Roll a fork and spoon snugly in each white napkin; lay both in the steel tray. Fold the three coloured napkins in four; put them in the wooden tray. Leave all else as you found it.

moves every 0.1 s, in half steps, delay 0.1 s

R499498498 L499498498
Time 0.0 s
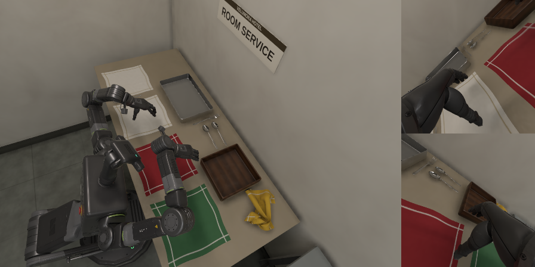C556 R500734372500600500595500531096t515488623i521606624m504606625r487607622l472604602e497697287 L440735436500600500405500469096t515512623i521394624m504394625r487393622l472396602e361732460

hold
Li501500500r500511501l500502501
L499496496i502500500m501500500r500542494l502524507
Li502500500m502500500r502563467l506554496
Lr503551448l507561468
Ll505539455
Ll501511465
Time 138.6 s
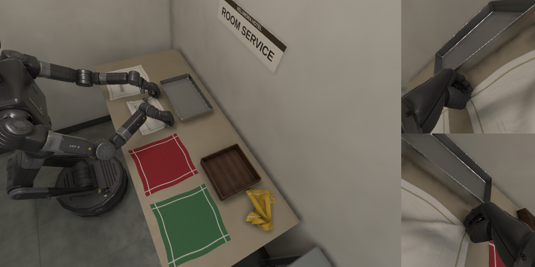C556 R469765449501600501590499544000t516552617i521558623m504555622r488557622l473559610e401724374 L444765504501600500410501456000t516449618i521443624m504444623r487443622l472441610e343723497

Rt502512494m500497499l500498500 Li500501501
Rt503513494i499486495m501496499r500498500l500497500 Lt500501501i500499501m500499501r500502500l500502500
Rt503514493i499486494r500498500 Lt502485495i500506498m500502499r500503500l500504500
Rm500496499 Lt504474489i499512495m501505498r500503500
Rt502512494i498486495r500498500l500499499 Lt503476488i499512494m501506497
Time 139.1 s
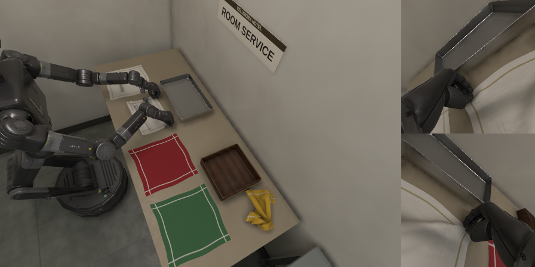C556 R470765449501600501590499544000t516552618i522557624m505554623r488554622l473556610e401724374 L444765504501600500410501456000t515454622i521445625m504444624r487445622l472444610e343723497

Rt502510496i498488496m500497499 Lt500510503i500499501m500499501r500497500l500497500
Rt502508497i498489496l500499500 Lt500515504i500497501m499495502r500494500l500494500
Rt502505498i499490497m501498500 L498494501501500502500i500497501r500494500
Rt501502500i499492498m500499500r500499500l500499500 L498488501i500496501m500496501l500496500
Rt501498501i500494498m500500501l500499500 L496482499t500508500i500495500m500494500r500496500l500495500
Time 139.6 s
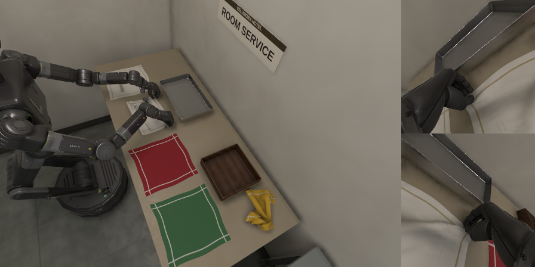C556 R469765449501600501590499544000t515551620i521557625m504553624r488552622l473555609e401724374 L444764504500600500410500456007t515464624i521442625m504442625r487441622l472439610e343723497

Rt501497502i500496499r500499500l500499500 L491478496t500503500i500498500m500498500r500498500l500498500
Rt501496502i500497499m500501500r500499500l500499500 L486484494t500507500i500494500m500494500r500493500l500494500
Rt500495502i500498499m500501500 L483490492t500502500i500498500m500498500r500497500l500498500
Rt500495502l500499500 L483496492t500507500i500493500m500493500r500493500l500493500
Rt500495502i500498500 L486498494t500502500i500498500m500498500r500499500l500498500
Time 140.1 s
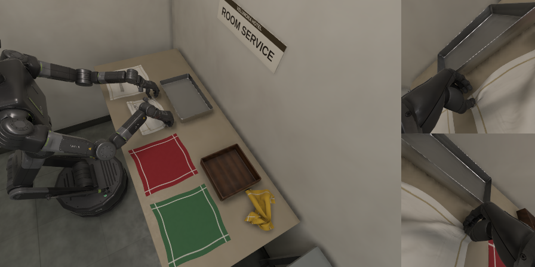C556 R469765449501600501590499544000t515546622i521556625m504554624r488551622l472553609e401724374 L441761503500600500410500456020t515471624i521436626m504436625r487435622l472433610e341723498

Ri500499500 L490500494t500506500i500493500m500494500r500494500l500494500
Rt500497501m500501501 L495500497
Rr500499500 Li500496500
Li500499500
hold
hold
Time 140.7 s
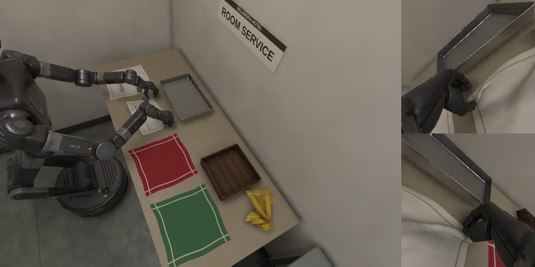C556 R470765449501600501590499544000t515542623i521555625m504554625r488550622l472553609e401724374 L440761502500600500410500456033t514477624i521429626m504429625r487428622l472427610e340725498

R498496499
R498490499499500502500t500496501i500501501m500502501r500502500l500502500
R498484499497500505500t500491501i500505501m500506501r500510500l500505500 L498494499497500503500
R496480499496500507500t500495500i500502500m500503500r500507500l501505500 L495490497496502507500
R491484496494500510500t500492500i500507500m500507500r500507499l500510500 L490486494494502510500
R488486495495500512500t500498500i500501500m500501500r500503500l500506500 L486486494495500512500
